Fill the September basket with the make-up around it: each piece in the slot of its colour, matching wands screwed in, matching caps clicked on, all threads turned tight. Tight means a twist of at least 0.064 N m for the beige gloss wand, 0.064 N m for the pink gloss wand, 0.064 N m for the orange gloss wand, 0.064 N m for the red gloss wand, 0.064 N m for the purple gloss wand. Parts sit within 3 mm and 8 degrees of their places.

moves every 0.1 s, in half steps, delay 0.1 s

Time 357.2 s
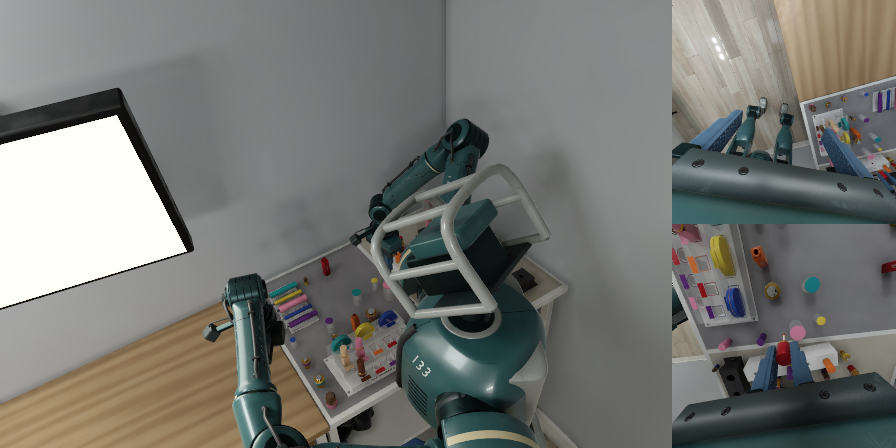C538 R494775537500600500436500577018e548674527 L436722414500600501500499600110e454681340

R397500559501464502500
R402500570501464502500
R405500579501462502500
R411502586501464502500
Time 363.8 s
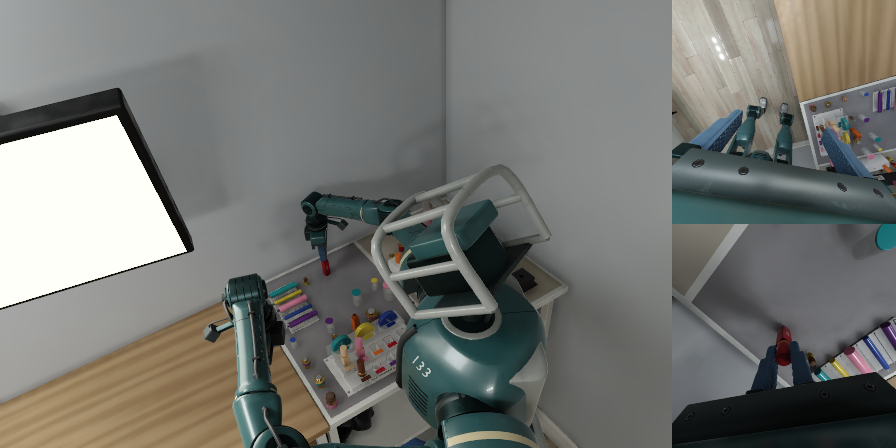C538 R449796576501600501500501400018e508727531 L436722413500600501500499600110e454681341

hold
hold
R500468500
R500428500
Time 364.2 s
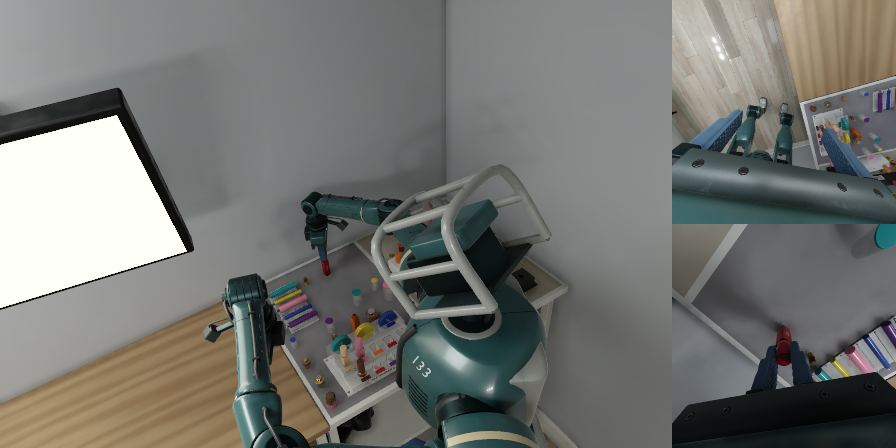C538 R449796576501600501499501400018e508727531 L436722413500600501500499600110e454681341

R501402502500500500500
R502402499
R500404500
R500412500
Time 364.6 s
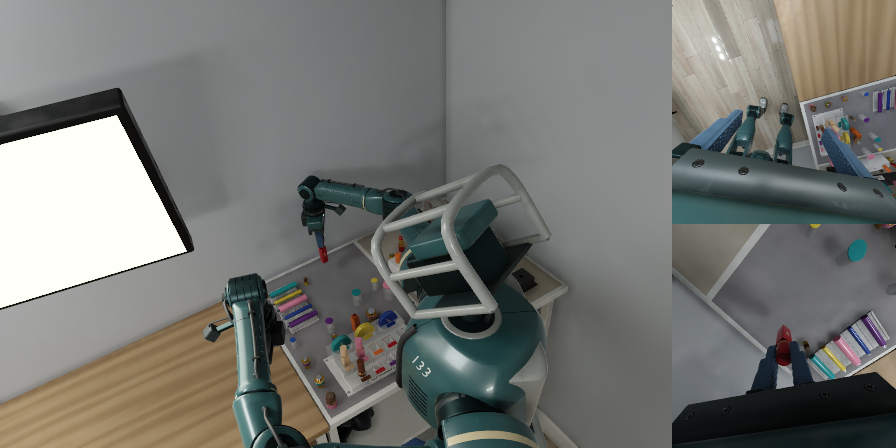C538 R450776576501600501499501400018e512719534 L436722413500600501500499600110e454681341

R500446500
R500482500
hold
hold
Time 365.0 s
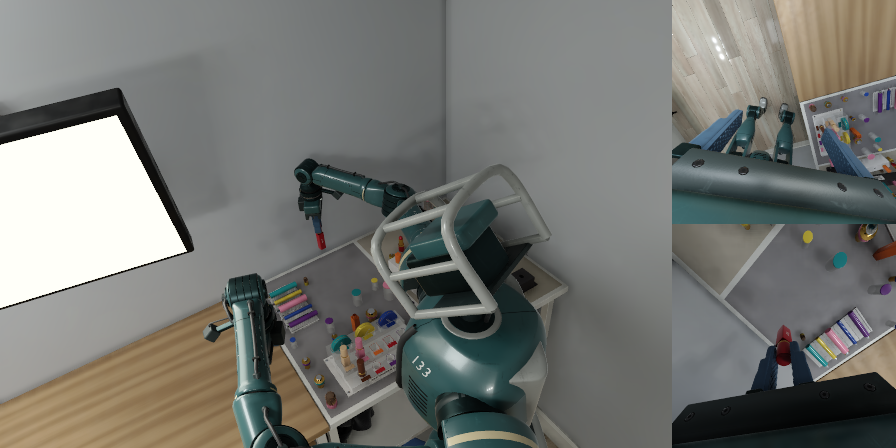C538 R450766576501600501499501400018e511717534 L436722413500600501500499600110e454681341

hold
hold
R500500500 B496501496
B484506485
B469512470
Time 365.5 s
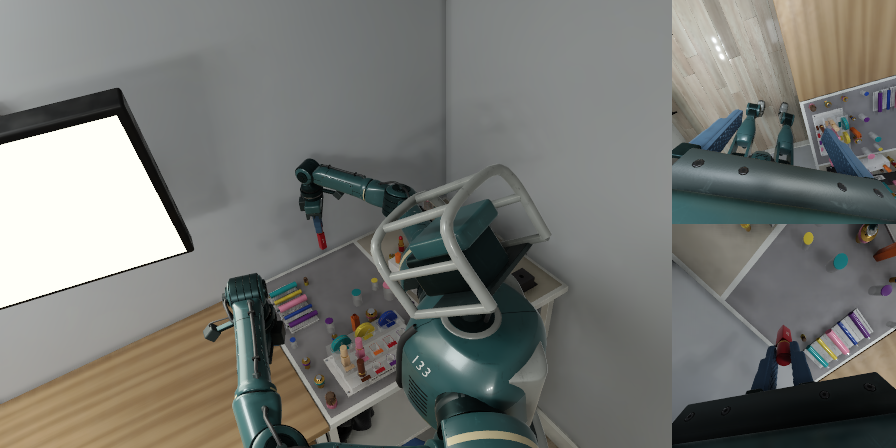C538 R454767577502600501497501400018e516717534 L438722415501600501502499600110e455681341

B458518458
B454520454
B458518458
B469513469
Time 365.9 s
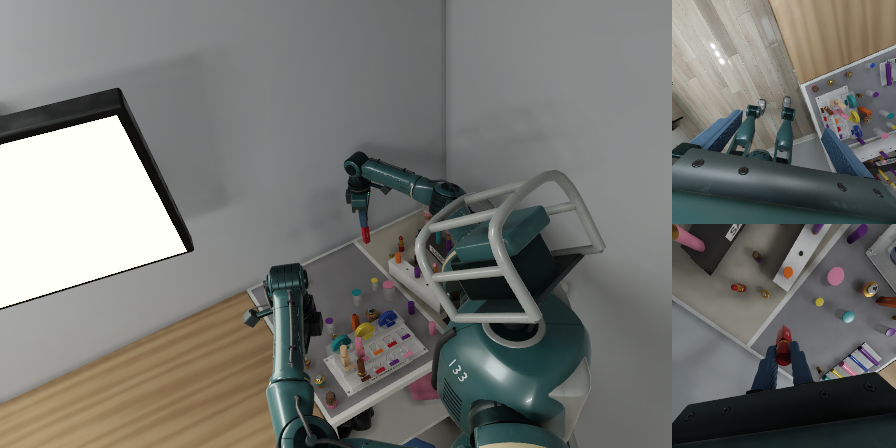C538 R492766578501600501486501401018e543717530 L457722418500600501513499599110e464681343

B485506484
hold
hold
hold
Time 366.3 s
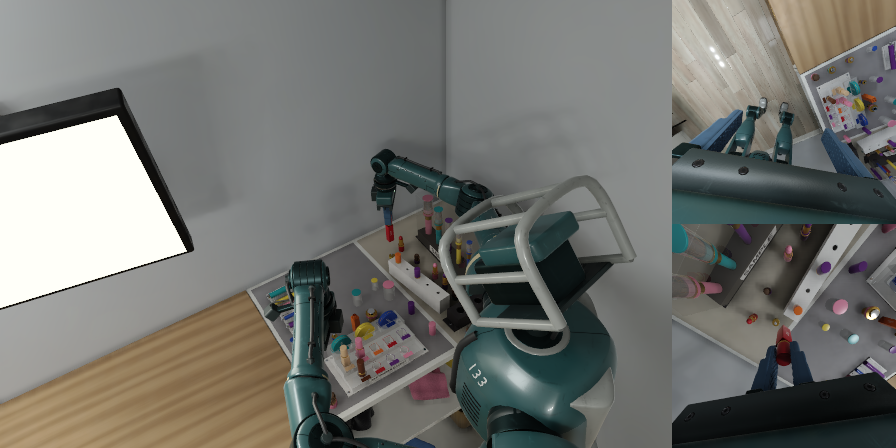C538 R504766578501600501482501402018e558717526 L463722420500600501517499599110e469681345

hold
hold
hold
hold
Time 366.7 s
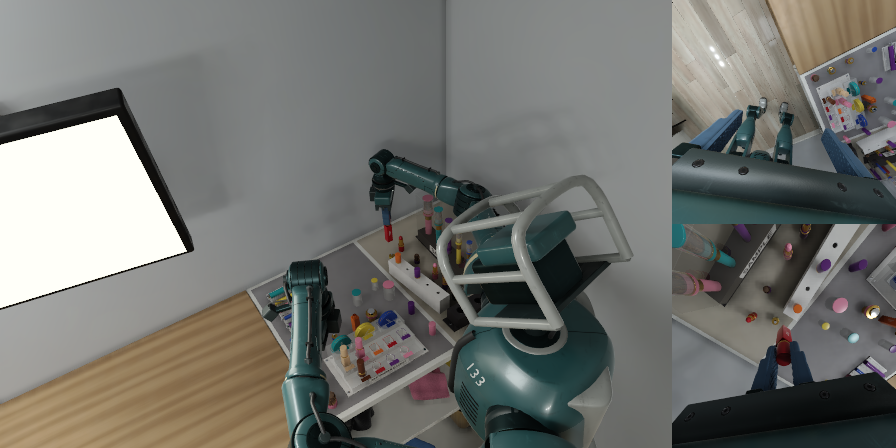C538 R504766578501600501482501402018e558717526 L463722420500600501517499599110e468681345

hold
R499500484500476500500
R496502468500448500500
R495502449501420502500
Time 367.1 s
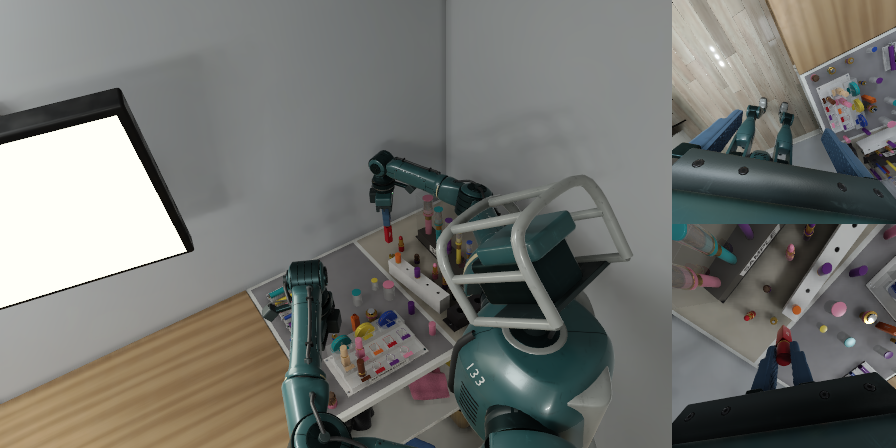C538 R504766575501600501500501400018e561716526 L463722420500600501517499599110e468681345

R496502439501402502500
R496502432500392500500
R495504430498390501500
R494506431498390501500
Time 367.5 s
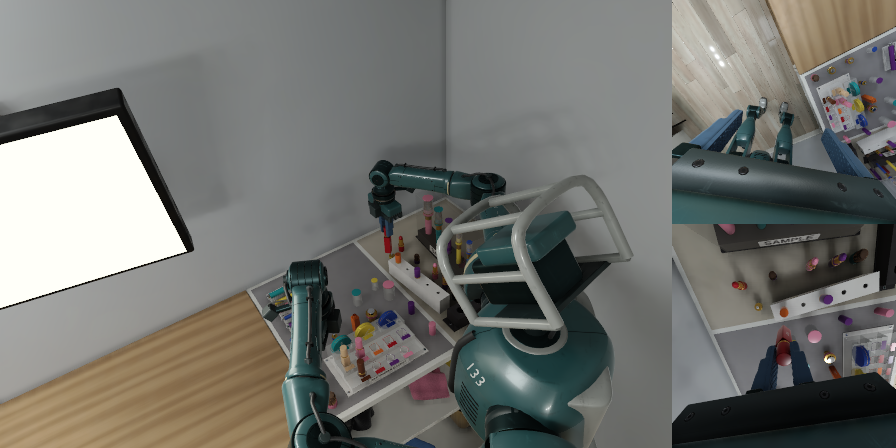C538 R503767561500600502569501427018e570708526 L463722419500600501517499599110e468681345

R495504430498390501500
R496502432500390500500
R496504432500390500500
R496504432498390501500
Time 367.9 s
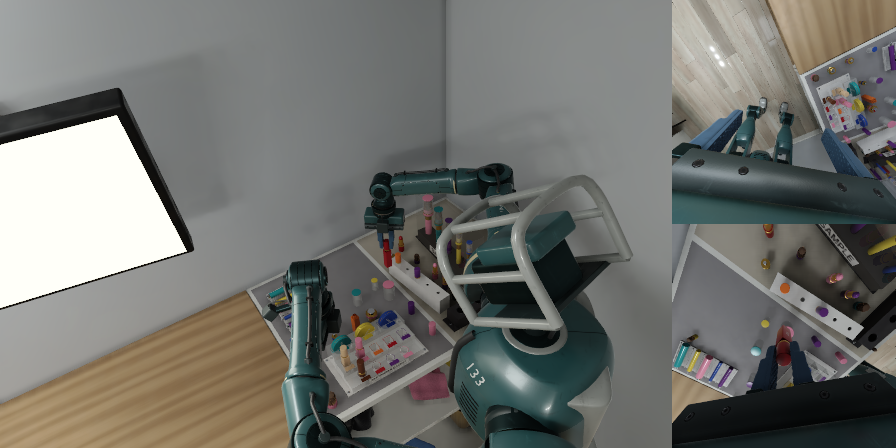C538 R501768546500600501600500500018e573702526 L463722419500600501517499599110e468681345

R494504433498390501500
R496504432501390502500
R495504430501390502500
R496504432500390500500
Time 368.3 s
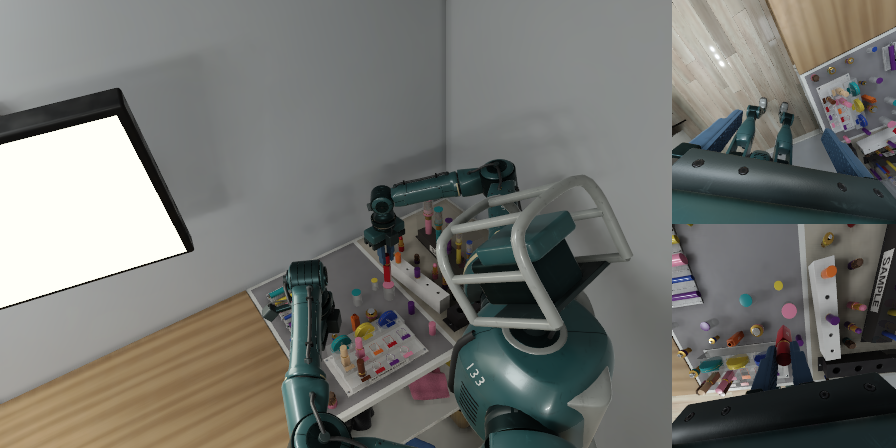C538 R500769532499600500569501572018e574700525 L463722420500600501517499599110e468681345

R494504433500390500500
R494504433500390500500
R494504431500390500500
R494502431501390502500
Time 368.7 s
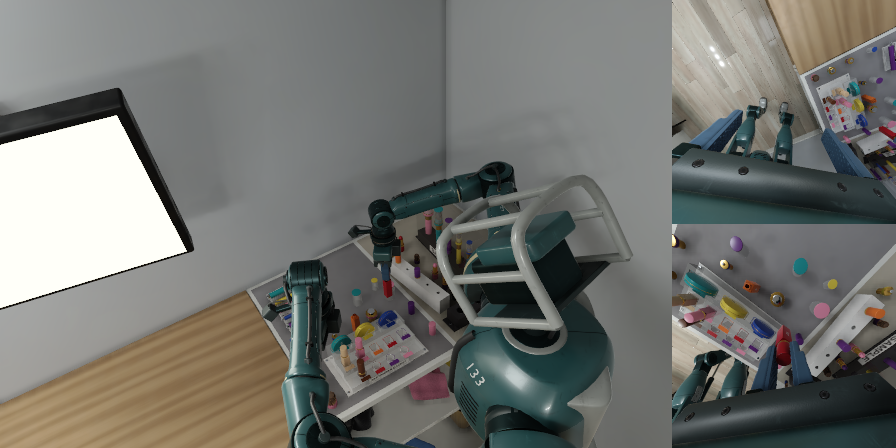C538 R499770517500600500495500600018e572704526 L463722420500600501517499599110e468681345

R495504430501390502500
R494504433501392502500
R494508433500392500500
R495526435500392500500
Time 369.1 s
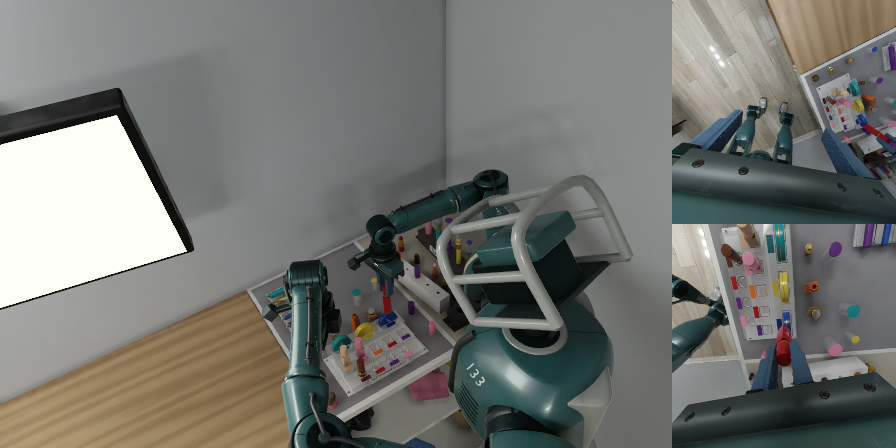C538 R497771503500600500425500566018e569711526 L464722420500600501517499599110e468681345

R496548439500400500500e472546498
R497558457498430501500
R497552476499462502500
R501534489500484500500
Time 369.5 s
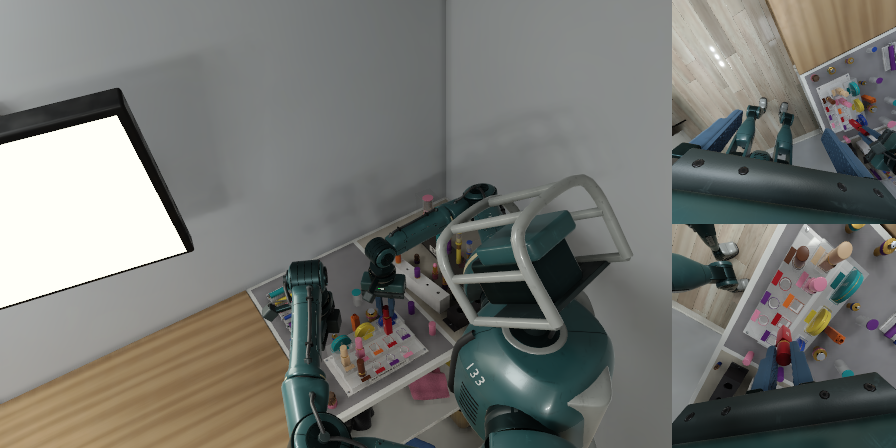C538 R496782493500600499402500518018e564719526 L463722420500600501517499599110e468681345

hold
R500500500500500500500
hold
hold
R498504501502500501500
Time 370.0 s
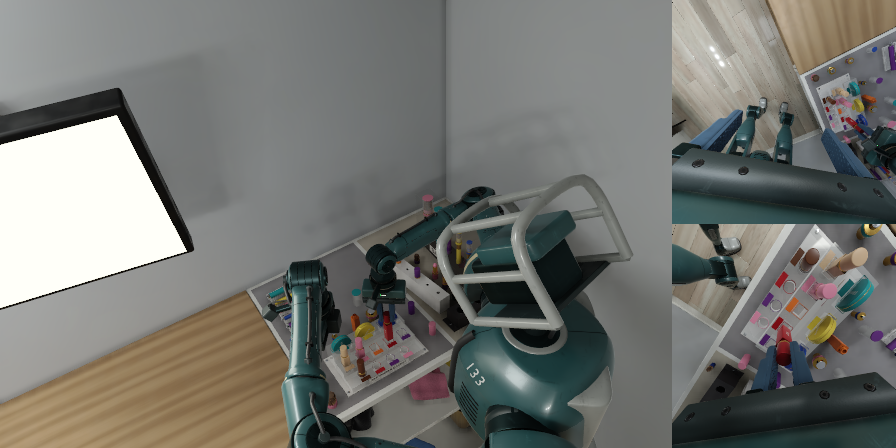C538 R496783493500600499401500516018e564720525 L463722420500600501517499599110e468681345

R496508501504500501500
R496514501504500499500
R498518501
R500524500
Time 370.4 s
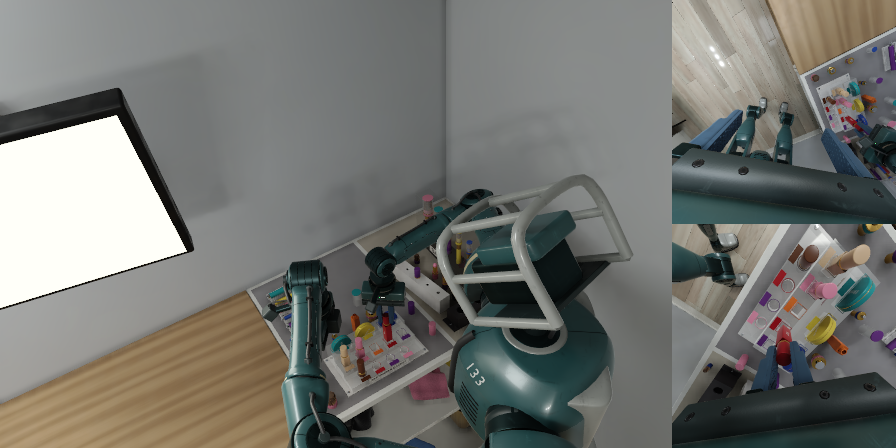C538 R496786493500600502401500516018e562722525 L463722420500600501517499599110e468681345

R500528500
R501530502
R500528500
R500520500
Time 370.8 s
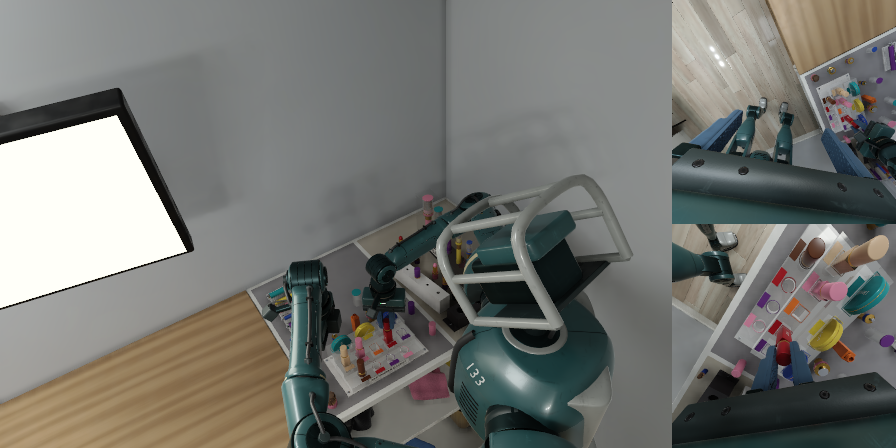C538 R496792493500600502401500516018e562724525 L463722419500600501517499599110e468681345

R498512501
R498506501
hold
hold
R501500502500546500500
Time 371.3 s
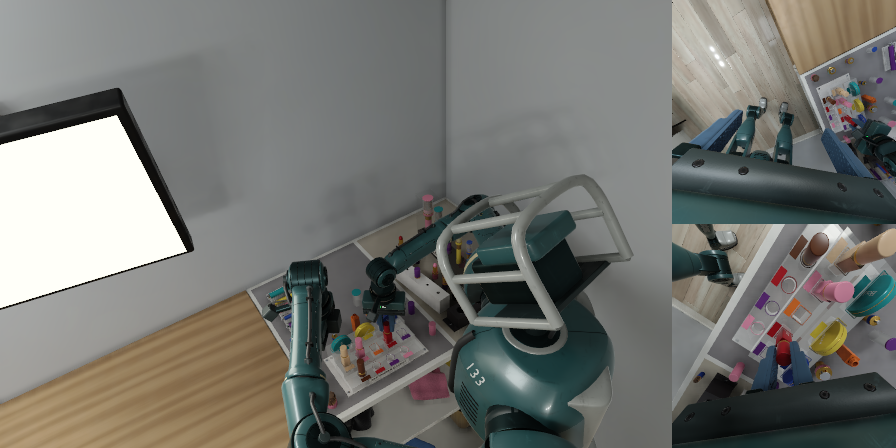C538 R496794493500600502401500516018e562725524 L464722419500600501517499599110e468681345

R501500502500592500500
R501502502502612499500
R501502502502614499500
R501500502501614498500
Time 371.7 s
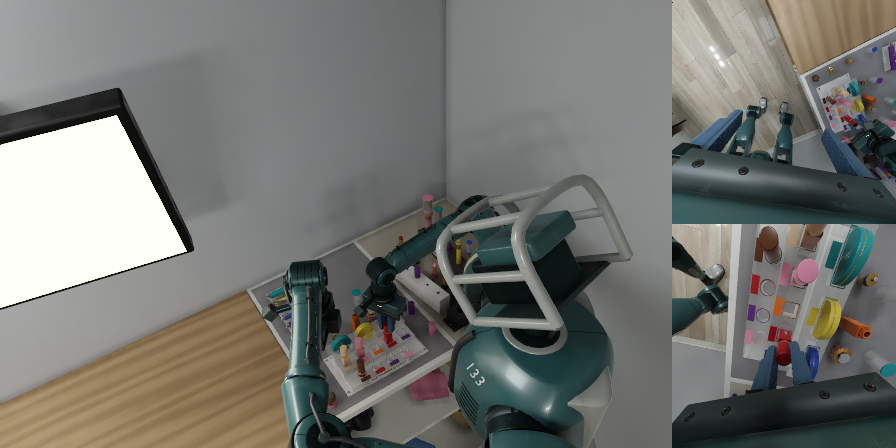C538 R496794493500600501430499572018e562726524 L464722419500600501517499599110e468681345

R501500502499614498500
R501502502499614498500
R501502502502612499500
R501502502501614498500
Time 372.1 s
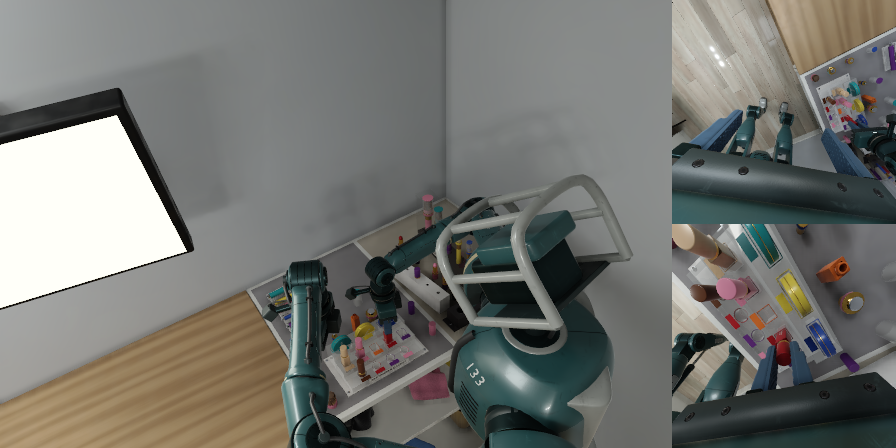C538 R496794493501600500505500600018e563727524 L464722419500600501517499599110e468681345

R501500502501614498500
R501500502501616498500
R500502500502614499500
R500502500502614499500
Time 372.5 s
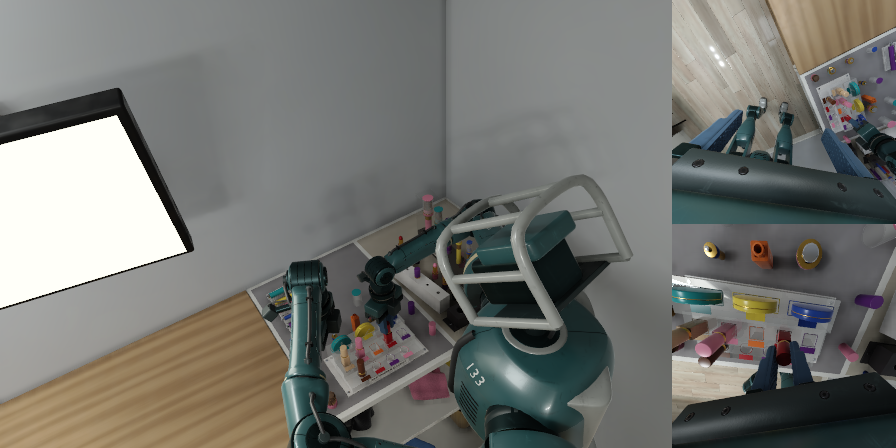C538 R496794493501600499578500563018e563729523 L463722419500600501517499599110e468681345

R501500502500614500500e504496501
R501500502500614500500
R500502500499614498500
R500502500501614498500
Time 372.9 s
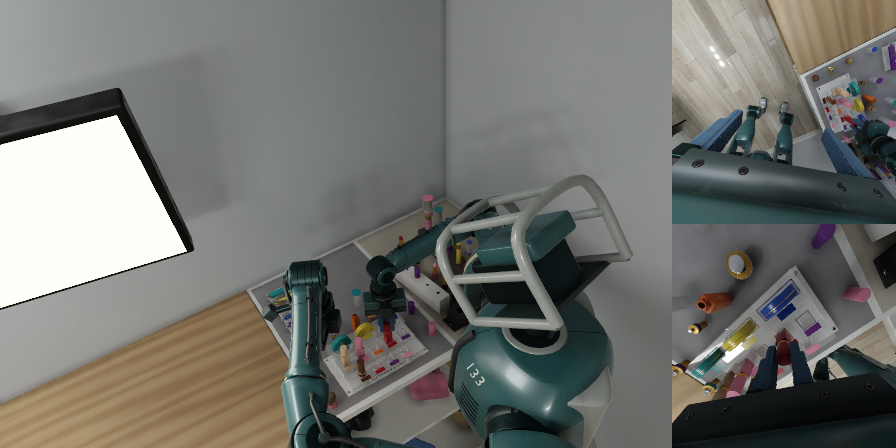C538 R496794493500600498599500485018e564729523 L463722419500600501517499599110e468681345

R500502500500608500500
R500500500500568500500
hold
R500500500500504500500
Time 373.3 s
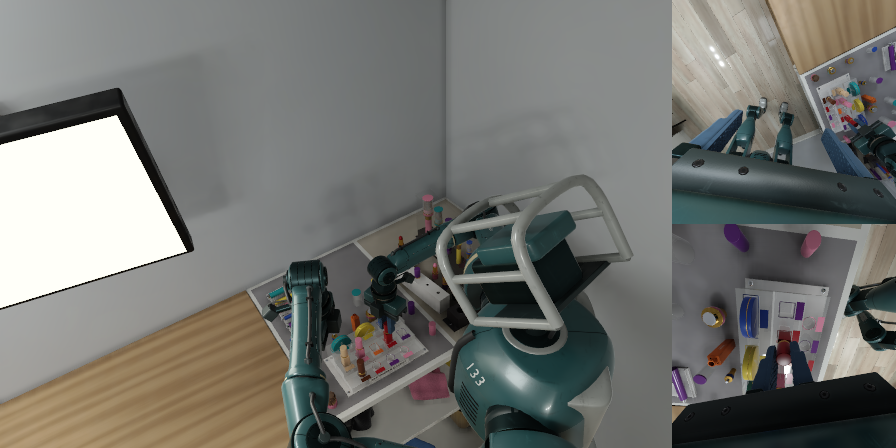C538 R496794493499600499572500431018e565730523 L463722419500600501517499599110e468681345

hold
hold
R500500500500500500510
R500500500500500500507
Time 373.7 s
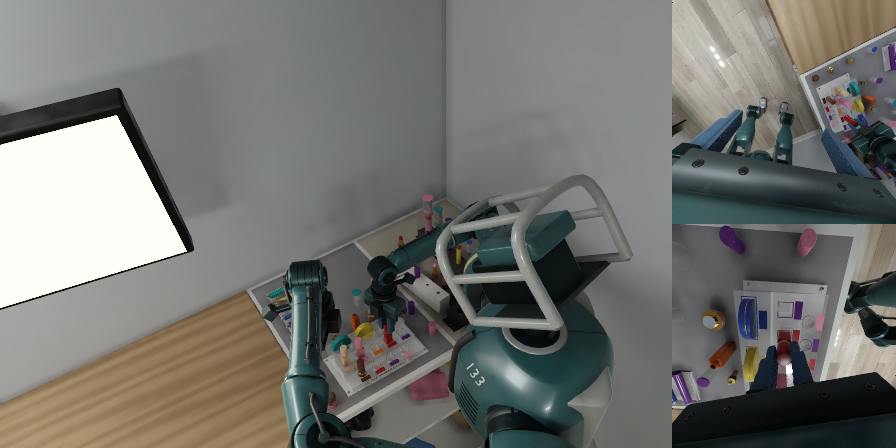C538 R496794493499600499572500430018e565730523 L463722419500600501517499599110e468681345

hold
hold
R500500500500492500500
R500500500500452500500
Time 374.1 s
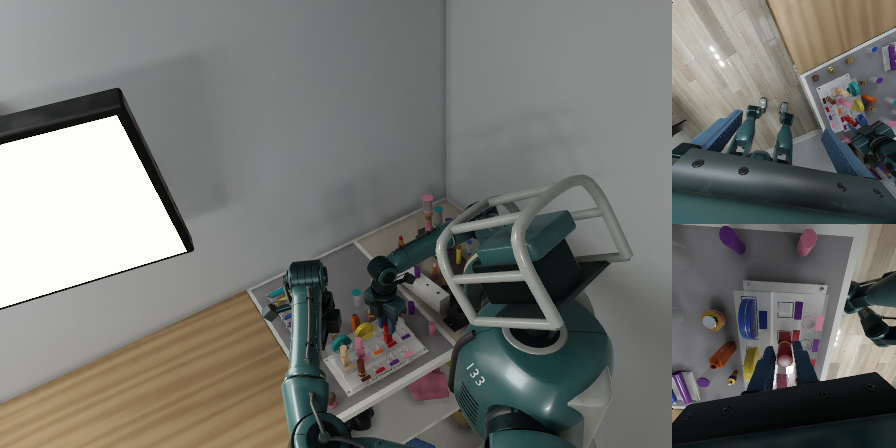C538 R496794493499600499573500432025e565730523 L463722420500600501517499599110e468681345

R500500500500408500500
R500500500501386502500
R501500502501380502500
R500500500501380502500
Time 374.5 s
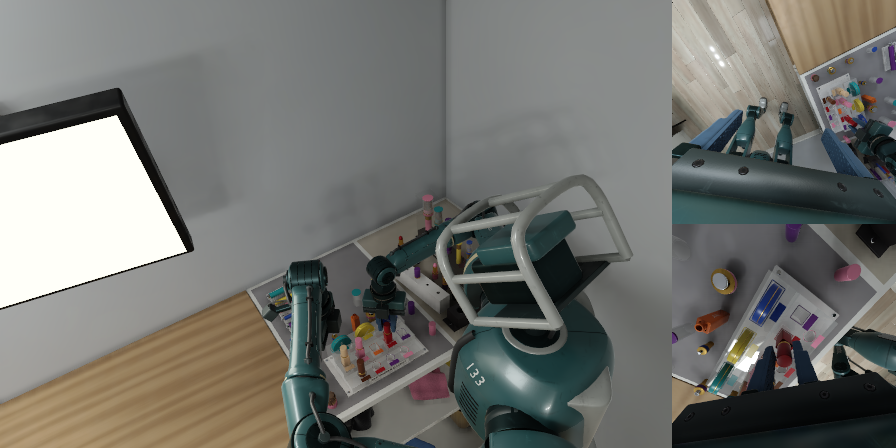C538 R496794493500600499600500500025e564729523 L463722420500600501517499599110e468681345

R498500501500380500500
R500500500500380500500
R500500500501382502500
R500500500501380502500
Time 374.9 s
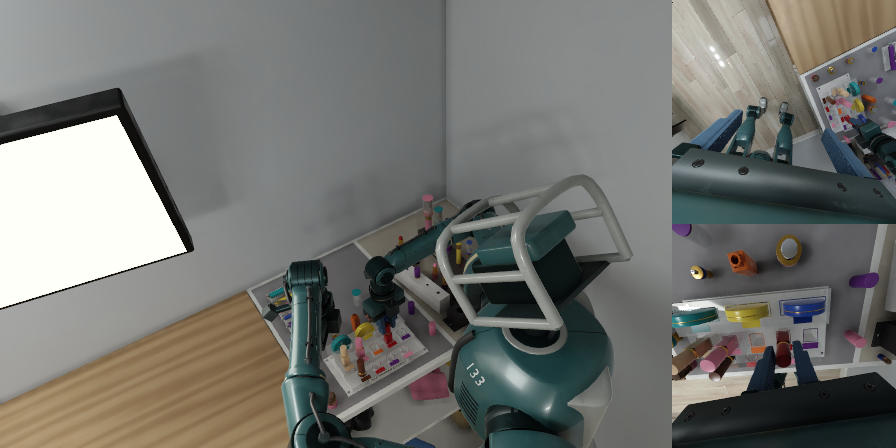C538 R496794493501600500564500577025e563728524 L463722420500600501517499599110e468681345

R498500501500380500500
R500502500500382500500
R499500498501380502500
R500500500501380502500
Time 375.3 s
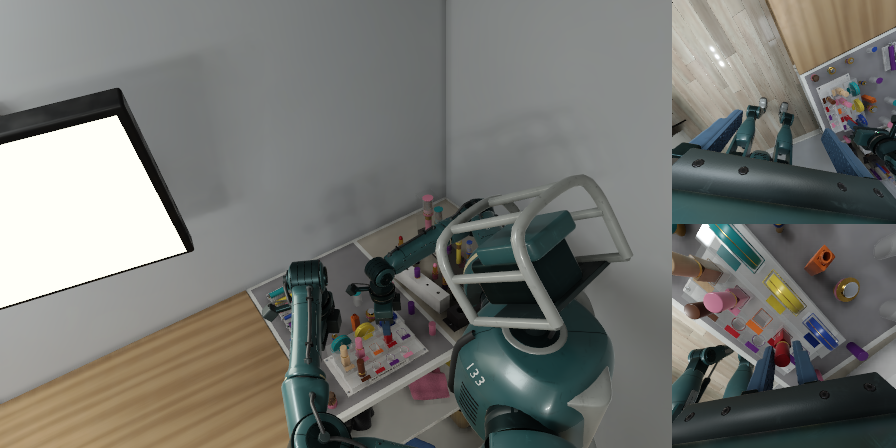C538 R496794493501600501482499598025e562727524 L463722420500600501517499599110e468681345

R500500500500380500500
R500500500500382500500
R500500500500382500500
R500500500501380502500
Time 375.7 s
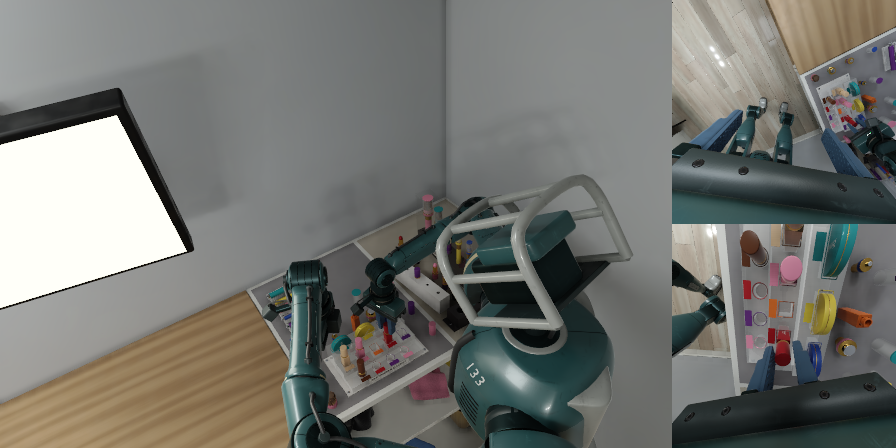C538 R496794493501600502413500550025e562726524 L463722420500600501517499599110e468681345

R500500500501380502500
R500500500501380502500
R500500500500380500500
R500500500500380500500
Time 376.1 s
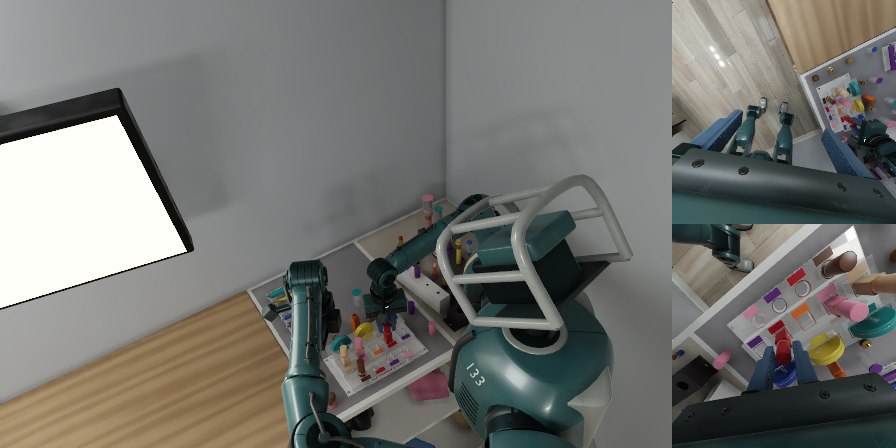C538 R496794493499600502406500465025e562724524 L463722420500600501517499599110e468681345

R500500500501382502500
R500500500501380502500
R500500500500380500496
R500500500500380500500
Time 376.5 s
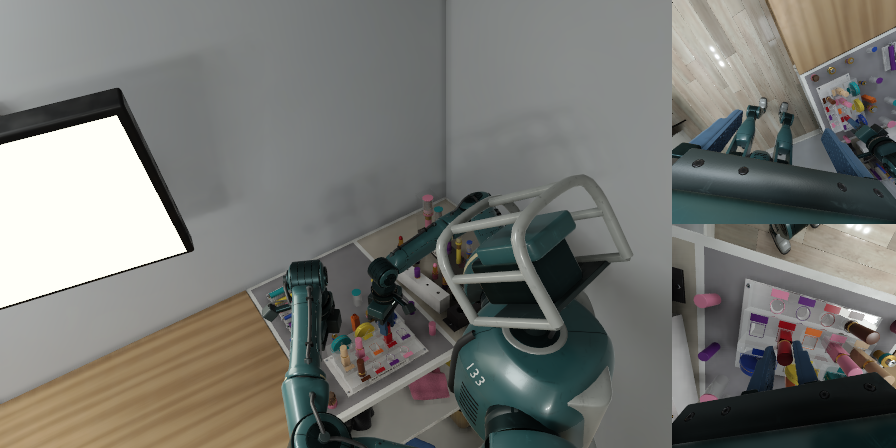C538 R496794493498600501456500410025e562723525 L463722420500600501517499599110e468681345

R500500500500388500496
R500500500498430501500
R500500500498474501496
hold
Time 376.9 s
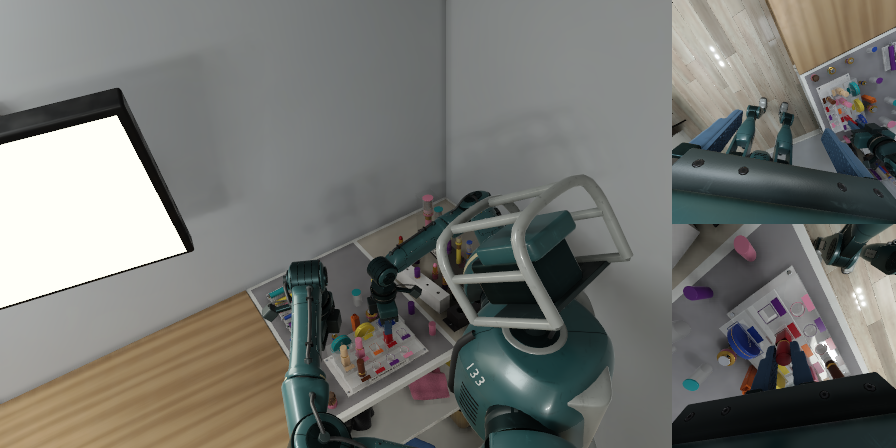C538 R496794493499600499519499402018e562722525 L463722419500600501517499599110e468681345

hold
R500500500500548500500
R500500500500596500500
R500500500500618500500
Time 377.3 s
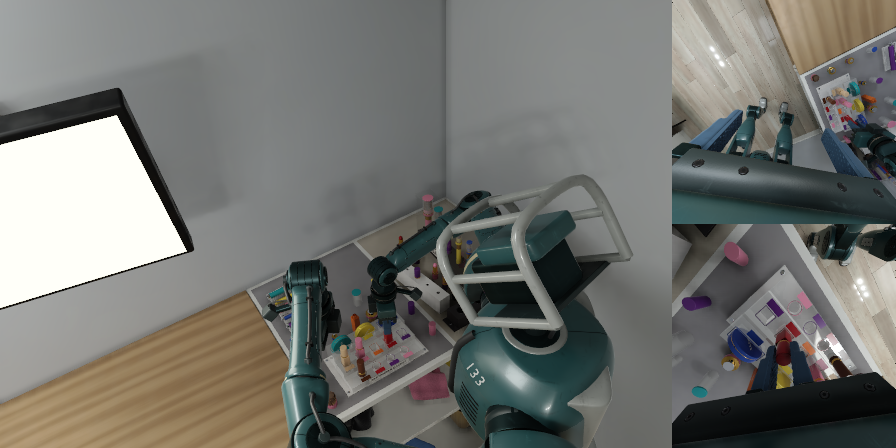C538 R496794493498600500485499401018e563723525 L463722420500600501517499599110e468681345

R500500500499620498500
R500500500499620498500
R500500500499620498500
R500500500502620499500
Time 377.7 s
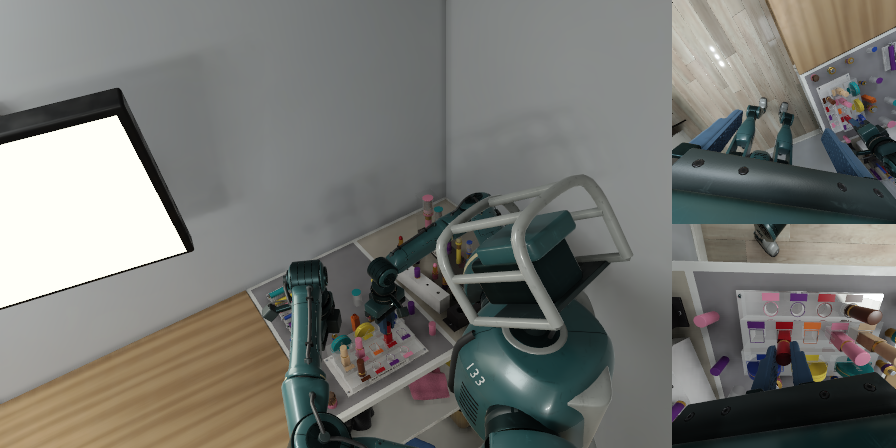C538 R496794493499600501415499447018e563724525 L463722420500600501517499599110e468681345

R500500500501620498500
R498500501499618498500e496504499
R498500501500620500500
R500500500500620500500
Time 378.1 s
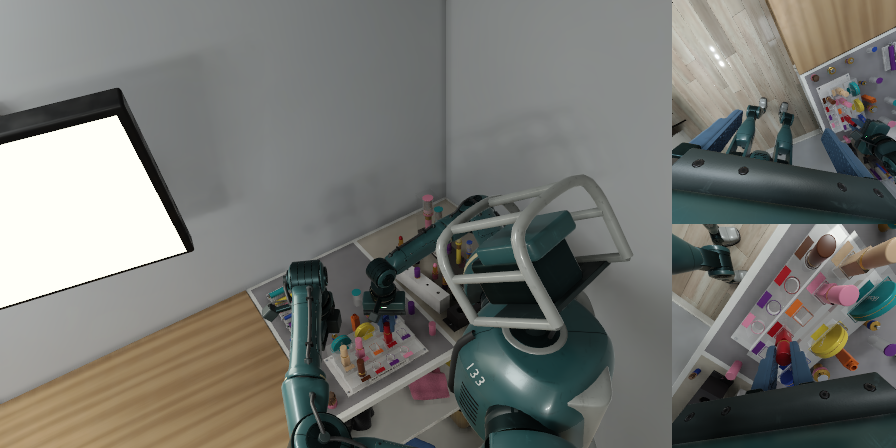C538 R496794493500600501405500532018e562725524 L463722420500600501517499599110e468681345

R501500502500620500500
R499500502499618498500
R498500501501620498500
R498500501502620499500
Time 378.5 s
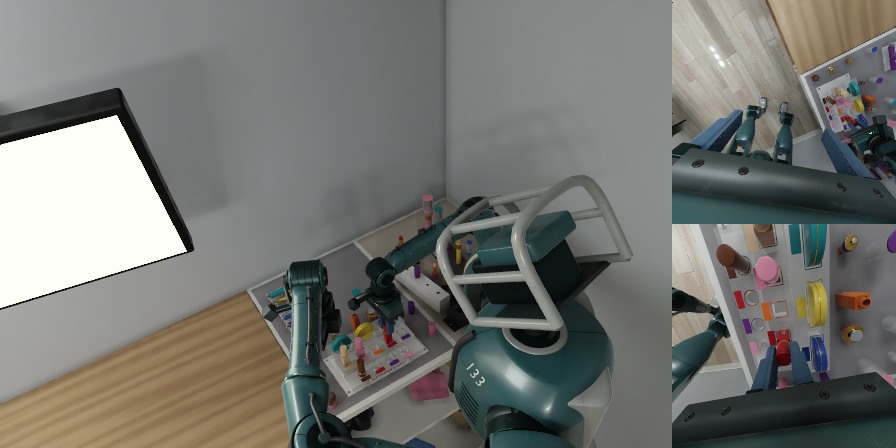C538 R496794493502600500463500593018e562727524 L464722419500600501517499599110e468681345

R501500502502620499500
R501500502500618500500
R501500502500620500500
R499500502499620498500
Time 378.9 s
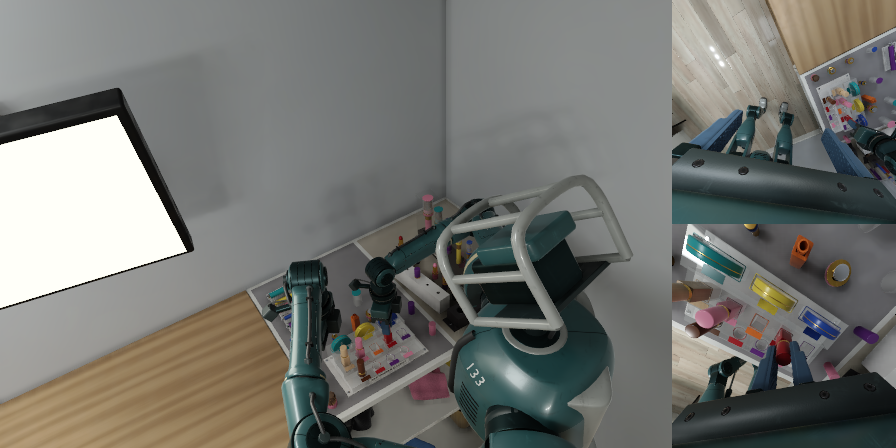C538 R496794493501600499538500593018e563728524 L463722419500600501517499599110e468681345

R499500502501620498500
R501500502501620498500
R501500502502618499500e504498501
R501500502502618499500
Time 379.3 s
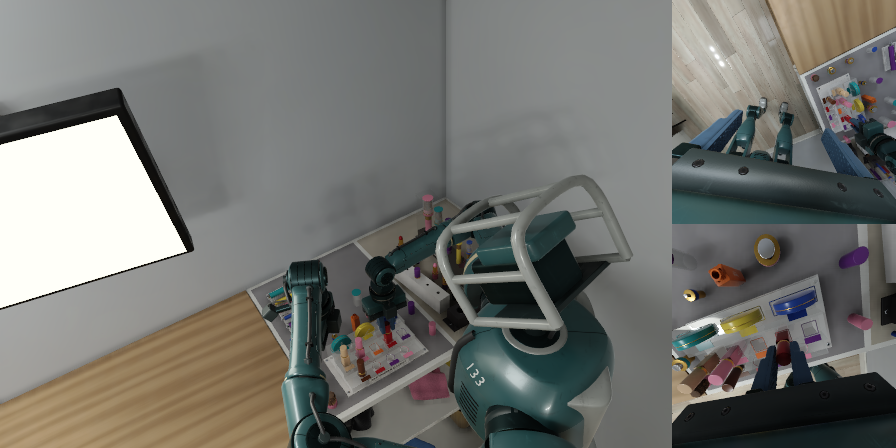C538 R496794493500600498598500520019e564729523 L463722419500600501517499599110e468681345

R501500502499620498500
R501500502499622498500
R500500500499614498500
R499500498500572500500
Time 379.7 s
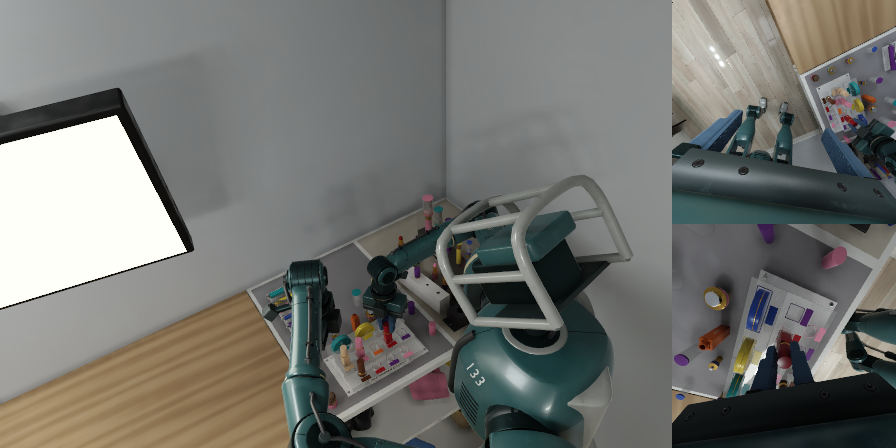C538 R496794493499600498580500440019e565730523 L464722420500600501517499599110e468681345

R499500498500528500500
hold
hold
R498500501500500500510
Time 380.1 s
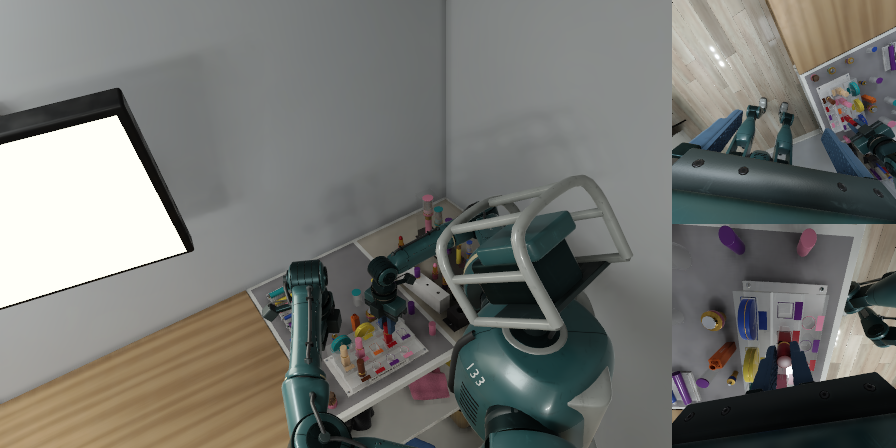C538 R496794493499600499572500430018e565730523 L464722420500600501517499599110e468681345

R498500501500500500507
hold
hold
R502500499500492500500
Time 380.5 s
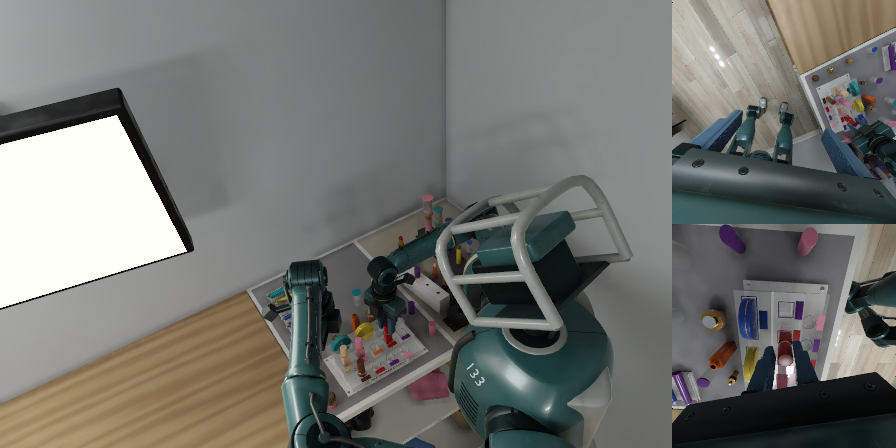C538 R496794493499600499572500430025e565730523 L463722420500600501517499599110e468681345

R502500499500454500500
R500500500500414500500
R500500500500394500500
R500500500501390502500
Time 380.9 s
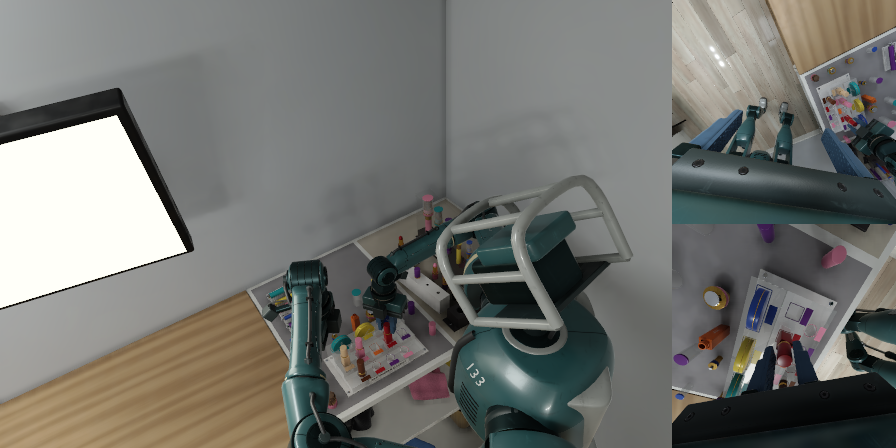C538 R496794493500600498597500475025e564729523 L463722420500600501517499599110e468681345

R500500500501388502500
R500500500501388502500
R500500500500388500500
R500500500500388500500
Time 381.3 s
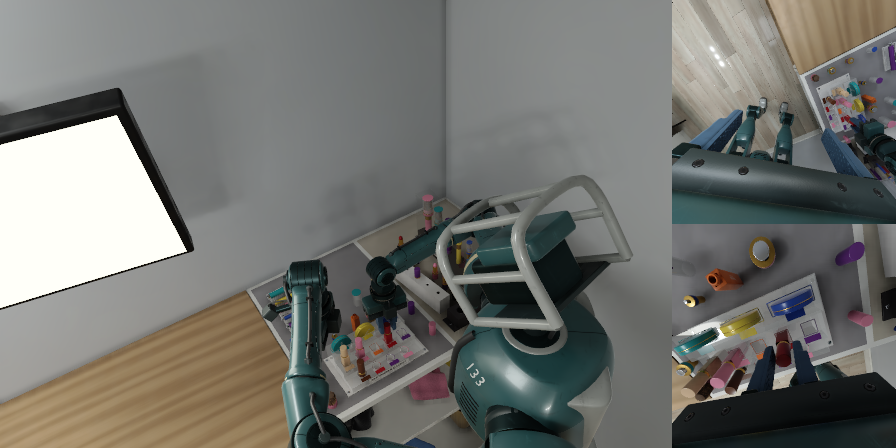C538 R496794493501600499585500553025e563728523 L463722420500600501517499599110e468681345

R500500500500388500500
R500500500501388502500
R500500500501388502500
R500500500500388500500
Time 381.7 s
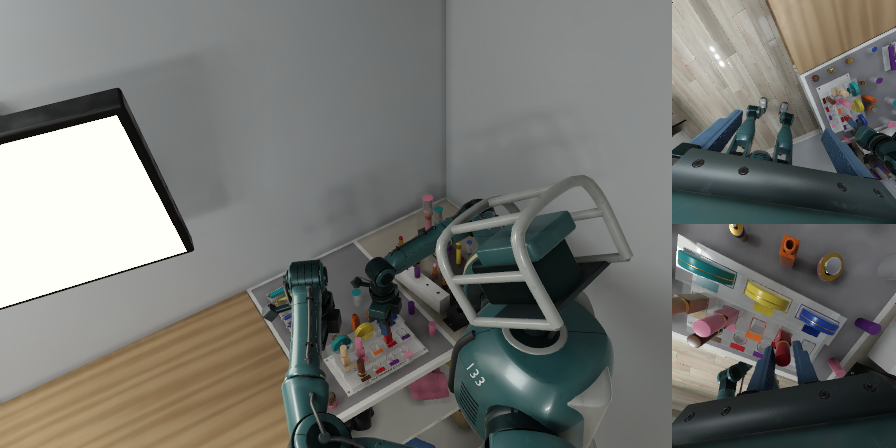C538 R496794493501600500528500596025e563728524 L463722420500600501517499599110e468681345

R498500501500390500500
R500502500500388500496
R500500500501388502500
R500498500501396502500
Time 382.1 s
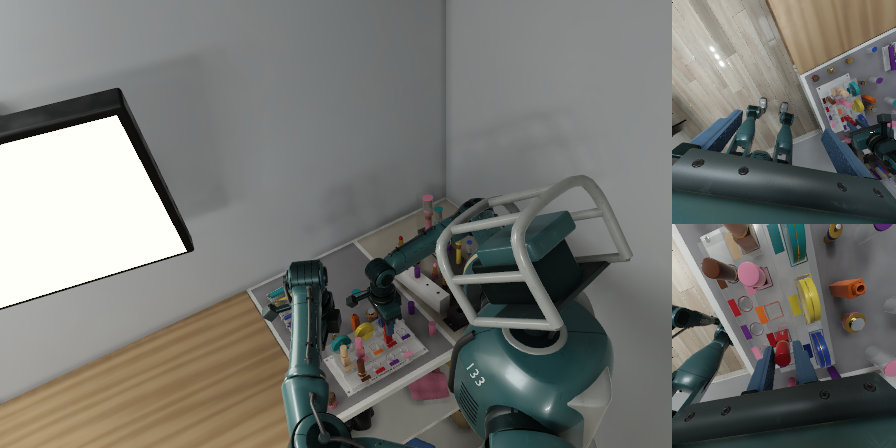C538 R496794493501600502441499581021e562727524 L463722420500600501517499599110e468681345

R500500500500434500496
R500500500500482500500
R500500500500540500496
R501500502500586500500
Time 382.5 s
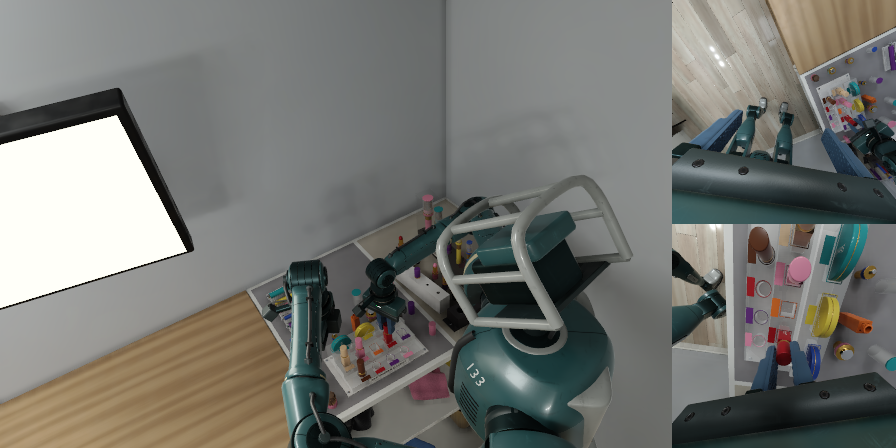C538 R496794493501600502428499570019e562727524 L463722419500600501517499599110e468681345

R499500502499606498500
R498502501499610498500
R496502501500612500500e500500500
R499500502500612500500
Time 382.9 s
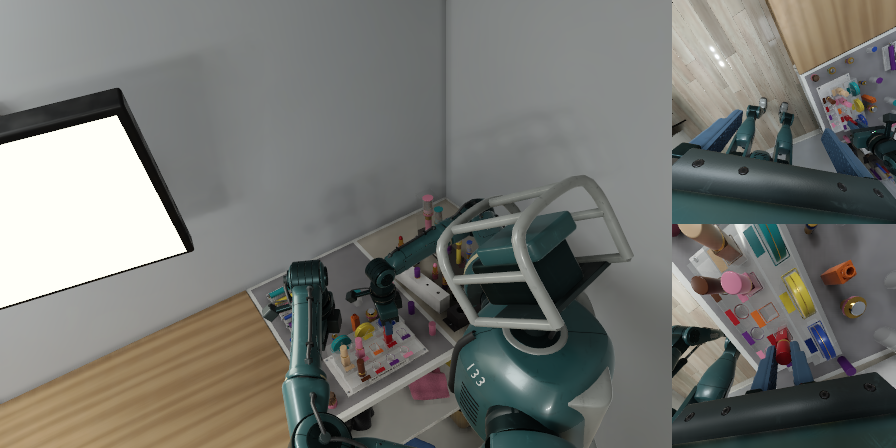C538 R496794492501600500498500600019e562728524 L464722419500600501517499599110e468681345

R499500502500612500500
R499500502500612500500
R499500504499612498500
R499500504499612498500
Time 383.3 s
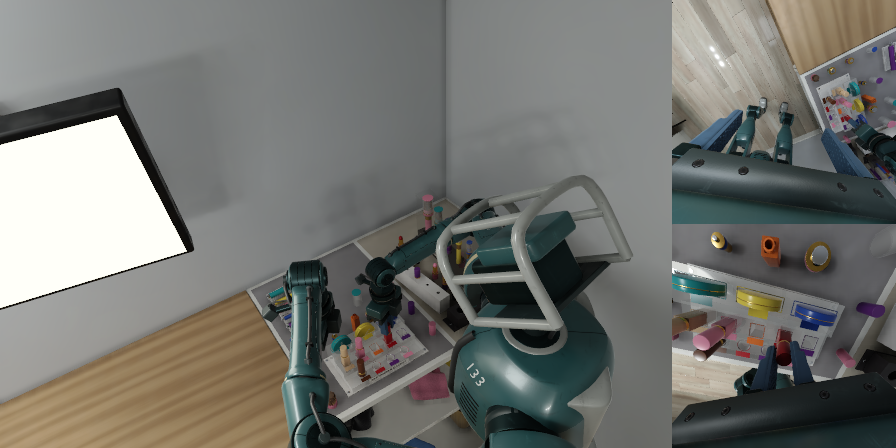C538 R496794492501600499570500571019e563728524 L463722419500600501517499599110e468681345

R501502502499612498500
R502502501500612500500
R502502499500612500500
R501502502499612498500
